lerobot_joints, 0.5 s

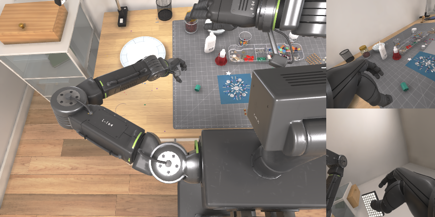R joints 154 28 -92 112 106 -22 23, 300 139 1364, 48 55 -69, -7 80 59, 21, tips 12 16 104, 13 62 105, 6 37 63, -8 34 56, -18 33 50. L joints 108 66 -123 122 71 -31 57, 475 176 913, -9 -37 -93, -97 26 0, 48, tips 12 -9 105, 20 -69 105, 5 -70 106, -8 -34 55, -18 -33 50. Torso joints 674. Camera -48 174 1706, 42 9 -90, 1 -100 -9
{"right_j1.pos": 154.1, "right_j2.pos": 27.6, "right_j3.pos": -92.4, "right_j4.pos": 112.4, "right_j5.pos": 105.9, "right_j6.pos": -21.9, "right_j7.pos": 22.7, "right_grip.pos": 26, "right_thumb_x.pos": 12.3, "right_thumb_y.pos": 16.1, "right_thumb_z.pos": 104.3, "right_index_x.pos": 12.9, "right_index_y.pos": 62.4, "right_index_z.pos": 105.3, "right_middle_x.pos": 5.7, "right_middle_y.pos": 36.9, "right_middle_z.pos": 62.9, "right_ring_x.pos": -8.4, "right_ring_y.pos": 33.9, "right_ring_z.pos": 55.6, "right_little_x.pos": -17.7, "right_little_y.pos": 32.8, "right_little_z.pos": 50.1, "left_j1.pos": 108.0, "left_j2.pos": 66.5, "left_j3.pos": -123.2, "left_j4.pos": 122.0, "left_j5.pos": 70.7, "left_j6.pos": -31.4, "left_j7.pos": 57.4, "left_grip.pos": 59, "left_thumb_x.pos": 12.5, "left_thumb_y.pos": -9.1, "left_thumb_z.pos": 104.6, "left_index_x.pos": 19.9, "left_index_y.pos": -69.4, "left_index_z.pos": 105.2, "left_middle_x.pos": 5.2, "left_middle_y.pos": -69.5, "left_middle_z.pos": 105.5, "left_ring_x.pos": -8.4, "left_ring_y.pos": -33.9, "left_ring_z.pos": 55.4, "left_little_x.pos": -18.0, "left_little_y.pos": -32.7, "left_little_z.pos": 49.8, "t1.pos": 674.2}

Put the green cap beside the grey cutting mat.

{"done": true}
